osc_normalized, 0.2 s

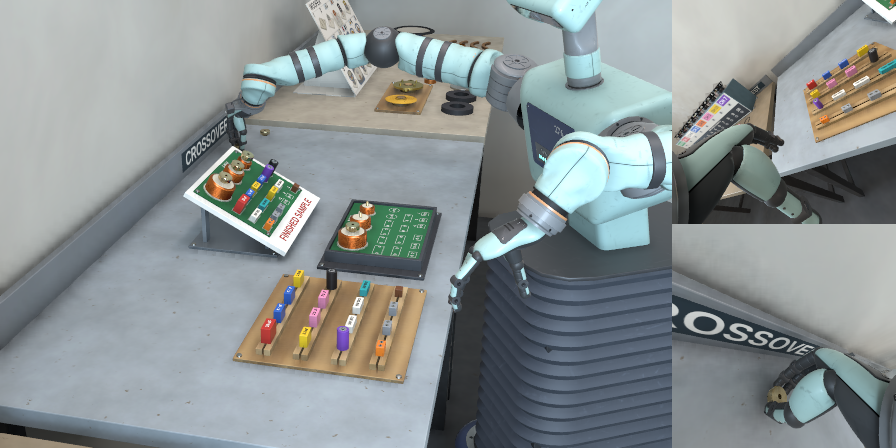R 647 -562 874, 0 0 -100, 30 -95 0, 18, tips 12 22 104, 18 52 105, 4 53 105. L 475 470 995, 0 0 -100, -100 1 0, 81, tips 13 10 103, 18 -89 104, 3 -90 105. Base. Camera 932 1358 1538, -24 -88 -41, -97 26 1

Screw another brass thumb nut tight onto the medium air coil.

[-0.021, 0.074, 0.164, 0.000, 0.000, 0.000, 0.93, 0.000, 0.000, 0.000, -0.001, -0.008, 0.004, 0.001, -0.006, 0.003, 0.000, 0.000, 0.000, 0.000, 0.000, 0.000, -1.00, 0.000, 0.000, 0.000, 0.000, 0.000, 0.000, 0.000, 0.000, 0.000, 0.000, 0.000, 0.000]
